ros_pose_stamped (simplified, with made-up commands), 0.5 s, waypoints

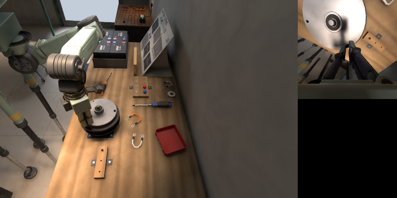R 515 -375 119, 0 0 -100, 43 -90 0, 8. Camera 649 -766 636, 18 66 -73, 98 -19 7
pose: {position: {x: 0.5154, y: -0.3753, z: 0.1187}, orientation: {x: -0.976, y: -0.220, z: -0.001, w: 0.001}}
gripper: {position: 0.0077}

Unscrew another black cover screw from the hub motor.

pose: {position: {x: 0.5202, y: -0.3788, z: 0.1187}, orientation: {x: -0.824, y: -0.566, z: -0.001, w: -0.001}}
gripper: {position: 0.0053}
